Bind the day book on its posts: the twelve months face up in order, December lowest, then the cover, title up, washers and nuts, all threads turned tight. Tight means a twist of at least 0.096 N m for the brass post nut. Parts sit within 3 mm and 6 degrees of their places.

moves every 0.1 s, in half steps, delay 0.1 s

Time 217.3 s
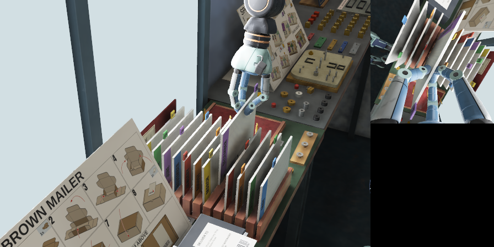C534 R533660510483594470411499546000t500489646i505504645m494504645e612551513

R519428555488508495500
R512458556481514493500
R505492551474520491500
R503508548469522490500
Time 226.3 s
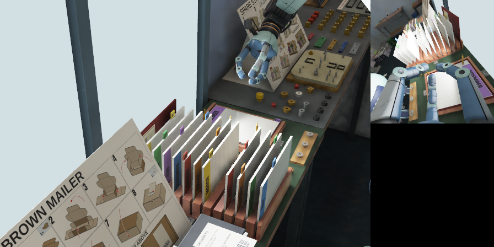C534 R542674571460545420465573559019t500483646i515509647m485509646e601588565

R465474454529476509500
R462478451529478509500
R461484449529478509500
R462486448529478509500
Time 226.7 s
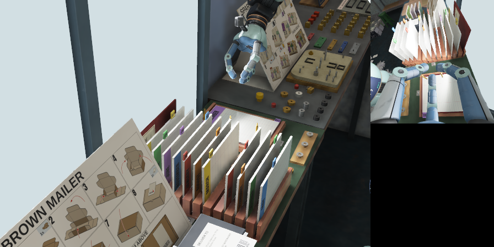C534 R535669560470560426450556565019t500483646i515509647m485509646e597579554

R461488447529478509500
R459490445529476509500
R461492444529476509500
R461492444529478509500
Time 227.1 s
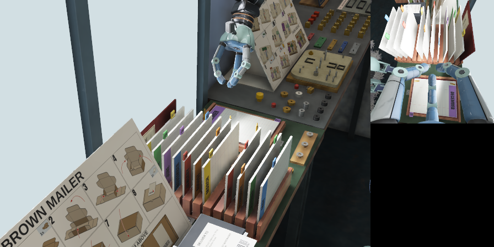C534 R526667549478574436435537566019t500483646i515509647m485509646e594572542

R461490444529478509500
R460492442529478509500
R460496442528478510500
R460512437526478509500
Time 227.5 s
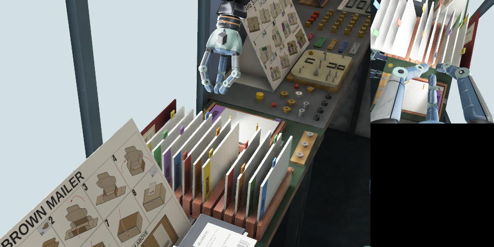C534 R518665536482585451422518560019t500483646i515509647m485509646e593567531

R460528434525480507500
R467536441521484506500
R476536455515488505500
R483530469508492503500
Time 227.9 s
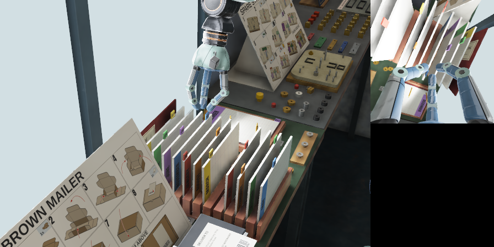C534 R509670523484592465413504549019t500483646i515509647m485509646e589566522

R490520480505496503500
R496510490
R500502497
hold
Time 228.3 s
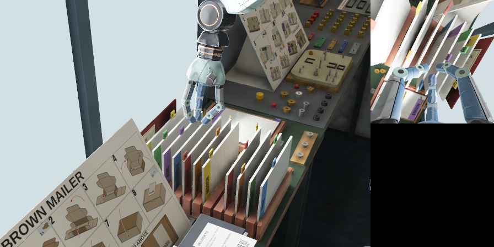C534 R507675518483594469411499546019t500483646i515509647m485509646e586567520

hold
R500510500
R500522500
R500530500
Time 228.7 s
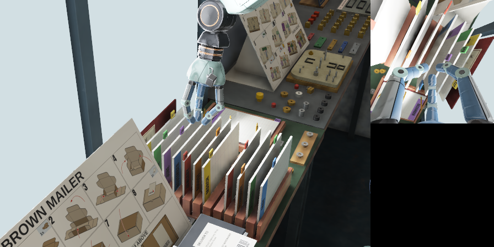C534 R507676518483594469411499546019t500483646i515509647m485509646e586568520

R500532500t500504500i496497500m504498500
R500528500
R500520500t500504500i496497500m504498500
R501512501t500504500i495497500m504498500
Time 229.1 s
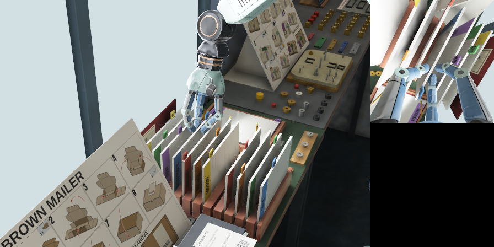C534 R507682518483594469411499546013t500485646i513507647m487507647e583570521

R500506500t500504500i495497500m504498500
Rt500499500i495497500m504498500
R500502500i494496499m499500500
Rt500506497i493495495m506496496
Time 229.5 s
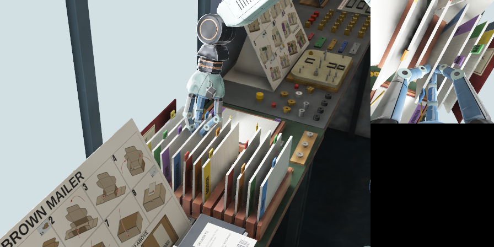C534 R507684518483594469411499546006t500487647i508506648m491506647e583571521

Rt500516492i483490487m516490488
R500498500t500524486i476485478m526485479
R501486501t500525485i475483477m527484478
R503472503
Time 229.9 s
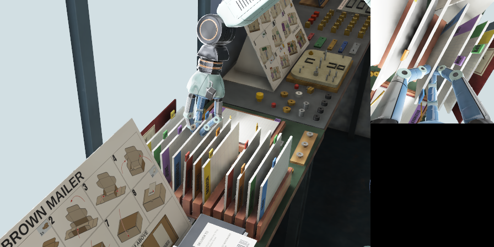C534 R507684518483594469411499546001t500489646i504504645m494504645e583571521

R504456507t500523486i475484477m525485479
R505440512
R510428520
R515420529
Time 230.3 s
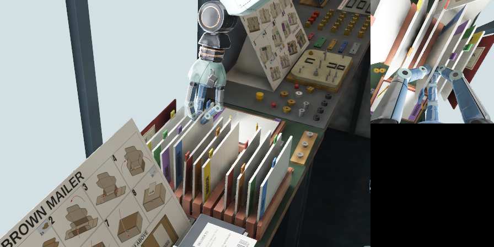C534 R508675520483594469411499546000t500490646i504504645m494505645e587567521

R517414538
R520410541
R521406542
R523410544497500497500
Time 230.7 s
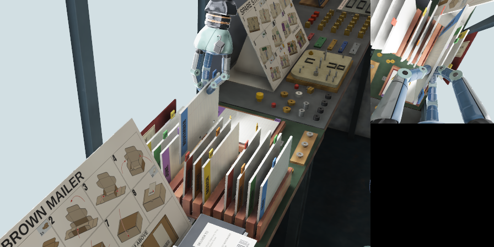C534 R512653529483594469411499546000t500490646i504504645m494505645e599559521

R526434544489508494500
R530462543481516493500
R530488537474518491500
R528506531471520491500
